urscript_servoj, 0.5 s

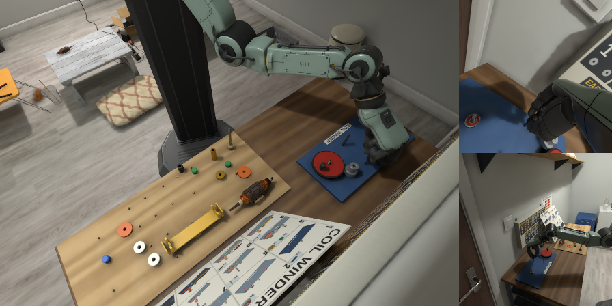R joints -45 34 71 -16 -70 25, 624 485 68, 4 1 -100, 94 34 4, 6, tips 20 43 148, 31 68 150, 8 69 150, -13 52 67. Torso joints 697. Base. Camera 902 35 673, -54 9 -84, 23 97 -5
servoj([-0.7805, 0.6016, 1.2376, -0.2874, -1.2154, 0.4445])
rq_move(241)
set_thumb([0.020, 0.043, 0.148])
set_index([0.031, 0.068, 0.150])
set_middle([0.008, 0.069, 0.150])
set_ring([-0.013, 0.052, 0.067])
set_torso([0.697])
set_base([0.000, 0.000, 0.0000])

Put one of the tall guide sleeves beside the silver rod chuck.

servoj([-0.7807, 0.5968, 1.2089, -0.2914, -1.1831, 0.4547])
rq_move(255)
set_thumb([0.018, 0.057, 0.143])
set_index([0.029, 0.061, 0.147])
set_middle([0.008, 0.060, 0.146])
